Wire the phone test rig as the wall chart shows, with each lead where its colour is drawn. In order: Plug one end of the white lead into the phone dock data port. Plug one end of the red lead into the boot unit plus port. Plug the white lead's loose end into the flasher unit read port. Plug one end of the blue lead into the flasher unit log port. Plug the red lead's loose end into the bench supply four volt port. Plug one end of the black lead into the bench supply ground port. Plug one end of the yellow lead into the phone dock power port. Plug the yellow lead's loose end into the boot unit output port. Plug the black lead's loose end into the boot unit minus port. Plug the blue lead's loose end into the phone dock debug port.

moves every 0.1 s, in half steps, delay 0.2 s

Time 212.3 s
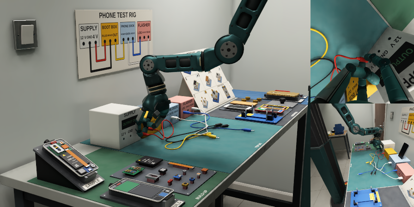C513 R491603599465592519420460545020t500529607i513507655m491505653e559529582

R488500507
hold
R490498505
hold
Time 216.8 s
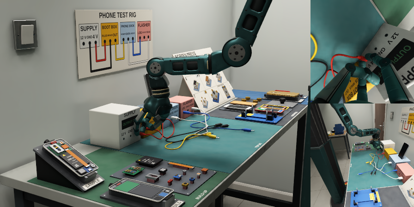C513 R489603601454585525426447541019t500529607i515509656m494503652e565532580

Ri508505500m490506499
Ri510506500m490506499
Rt500500499i510506501m488507500
Ri509505503m493504501
Rt500500499i507504504m497502501
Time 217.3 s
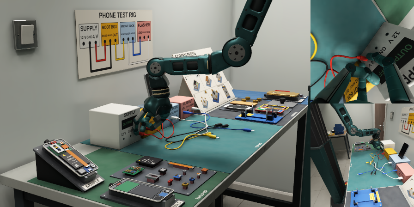C513 R489604601454585526426447541029t500529607i519511654m485509650e565532580

Ri500500503m498501502
Rt500500501i497498503m499500503
Ri496498502m500500503
Ri496498501m502499502
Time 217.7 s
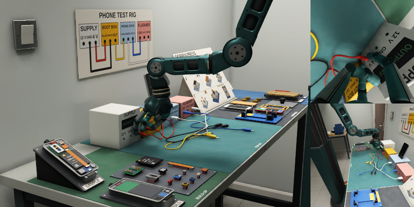C513 R489603601454585526426447541033t500529606i520511656m480512652e566532580

Ri497498499m502499500
Ri499499497m501499498
Ri506503498m500500496
Ri510506499m496502497
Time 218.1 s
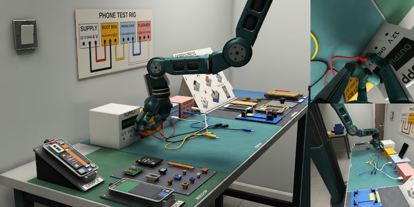C513 R489603601454585526426447541029t500529607i516509657m482510653e566532580

R500500500i510506498m495503497
R509502491502502504500i510506500m494504501
R517506483505504508500i507504502m494504504
R524510476505506508500i500500503m498501504
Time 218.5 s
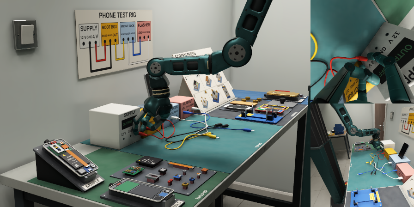C513 R489603601453585526426447541034t500529607i522512654m481511649e566532580

R520508478505506508500i495497500m502499502
R513504487i494496498
Ri496498497
hold
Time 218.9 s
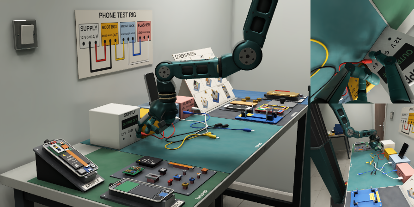C513 R493605597450581531431441542038t500529607i523513656m478513653e573534578

hold
Ri490494499m510494500
Ri484491495m515491496
Ri483490495m516491495
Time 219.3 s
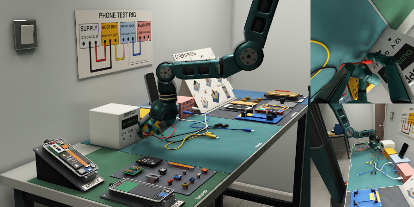C513 R493605597450581531431441542034t500529607i520512653m479512653e574534577

Ri488493495m513493495
Ri488493494m517490491
Ri483490489m518490490
Ri480489486
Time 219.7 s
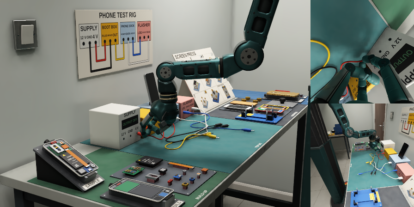C513 R493605597450581531431441542016t500529607i507504651m490506652e574534577

Ri480488484
hold
hold
hold
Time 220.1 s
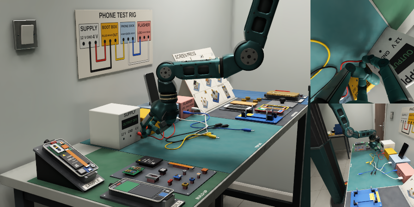C513 R493605597450581531431441542016t500529607i507504651m490506653e574534577

R498496498493502490500
R494490498489506483500
R490492503491506487500
R486496505496502494500
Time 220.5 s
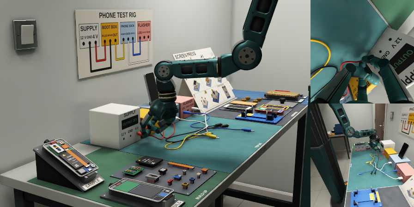C513 R493605597454584529429446545016t500529607i506504651m490506653e572534578

R483496509
R479494512
R475494512
R471494514i491495494
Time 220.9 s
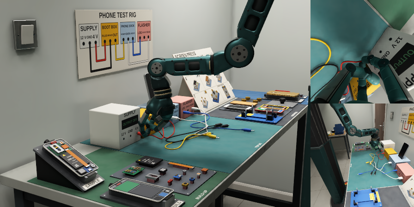C513 R493604597460588527427452548015t500529607i506503650m490506653e567532579

Ri487493491
R475492512i483490487
R479496510i480488484
R479498510
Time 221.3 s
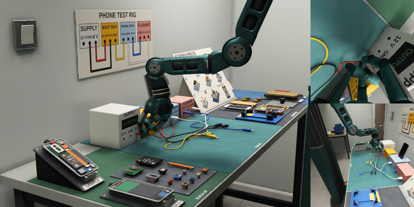C513 R492604598460588526427452548015t500529607i506504650m490506653e565531580

R481500511t500500499
hold
hold
R481496510
R485496507
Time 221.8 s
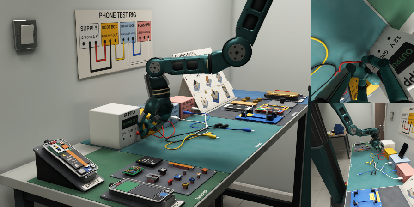C513 R492604598460588526427452548015t500529606i506504650m490506653e564531580

R488498505
R494498502
R498498500
hold
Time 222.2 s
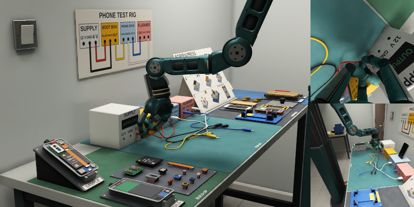C513 R492604598460588527427452548015t500529606i506504650m490506653e565532580

R498500500
hold
hold
Ri510506499m489506499
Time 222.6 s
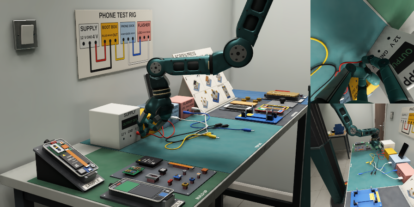C513 R492604598459587527427451548015t500529606i506504650m490506653e566532579

hold
Ri510506499m490506499
Rt500500501i514508502m490506500
Ri508504503m497502501
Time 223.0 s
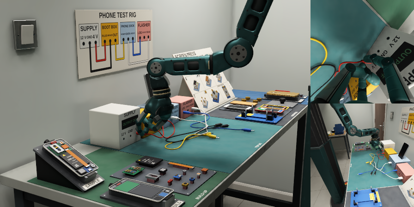C513 R491604598459587527428450548026t500529606i513507649m483510651e566532579

Ri503502503m500500501
hold
hold
hold
R506480498507500508500i499500501
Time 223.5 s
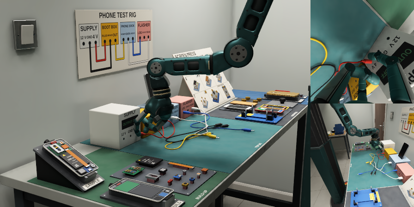C513 R491604598459587527428450548036t500529607i521512652m479512652e566532579

R514462495511502517500
R530452502513514519500
R547454514513528517500
R564468529509544509500
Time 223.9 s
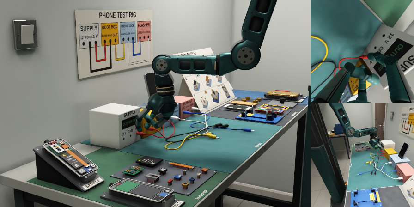C513 R493599597453582532432443546035t500529607i521512653m479512652e572534578

R571486541502556504500
R574496546500562500500
R576498548500562498500
R576498548500560498500
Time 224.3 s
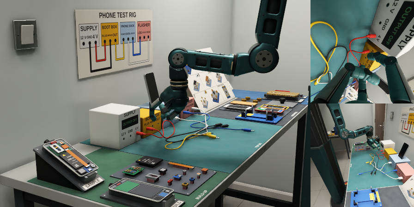C513 R507593604463577551455437563035t500529607i520512653m479512652e585536576

R576500548500560500500
R574502550500562500500
R574502552498562500500
R574504552498562500500
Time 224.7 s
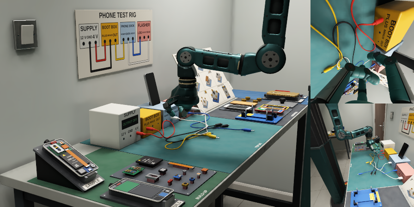C513 R524593615489578562486437577035t500529607i520512653m479512652e591537575

R574508552500562500500
R574510554500560500500
R574510554498560500500
R575510556498560500500
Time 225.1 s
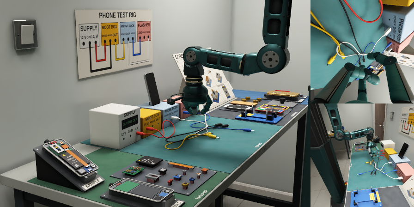C513 R541594626517579559522438576035t500529607i520512653m479512652e593537574

R575512556500560500500
R570514555500558500500
R564514549500552500500
R551512538500540500500
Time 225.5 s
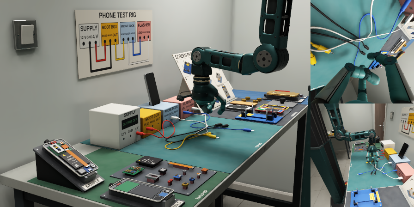C513 R558596638540580545553440560035t500529607i520512653m479512652e591537576

R536508527502528500500
R519502515
R506500504500504500500
hold
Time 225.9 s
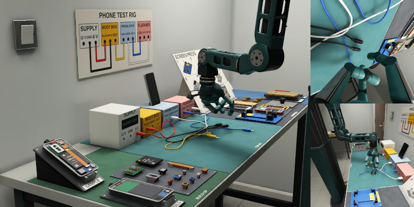C513 R568599645551580532567440543035t500529607i520512653m479512652e589536580

hold
Rt500496511i498499500m502499501
Rt500483529
Rt500476533m502499500
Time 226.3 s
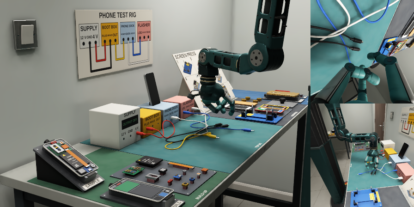C513 R568599645551580532568440543035t500529607i520512653m479512652e589536580

Rt500480524
Rt500488512
hold
hold
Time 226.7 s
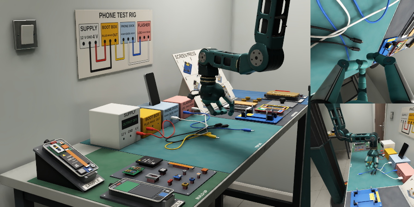C513 R568599645551580532568440543016t500506643i519511653m481511653e589536580

Rt500503496
Rt500503496
Rt500503496
Rt500500499
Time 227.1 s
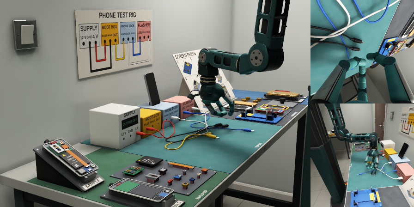C513 R568599645551580532568440543015t500504644i519511653m481511652e589536580

Rt500498503
R500504502t500499501
R500522504498504502500
R500540506496506504500
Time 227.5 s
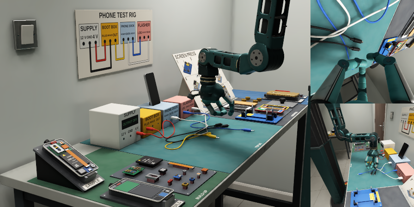C513 R568599645551580532568440543015t500505644i519511653m481511652e589536580

R502546506496506506500t500502497
R502542504t500502496
R500534502t500502497
R500526502t500501498
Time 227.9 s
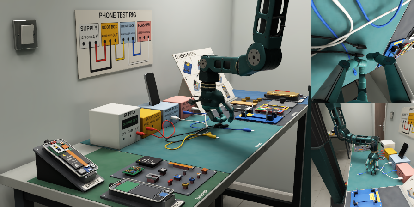C513 R568607646549582529571443541016t500506641i519511653m481511652e588536582

R500514500
Rt500498498
Rt500494500i500500499
Rt500491501
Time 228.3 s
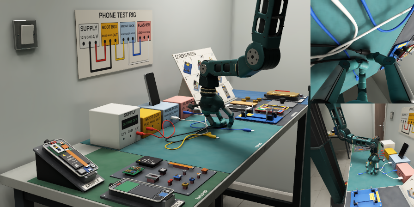C513 R568611646549582529571443541018t500509636i519511653m481511652e587536584

R502504500t500491501i501500499
Rt500495499i501501500
Rt500500496
Rt500505496i500500501
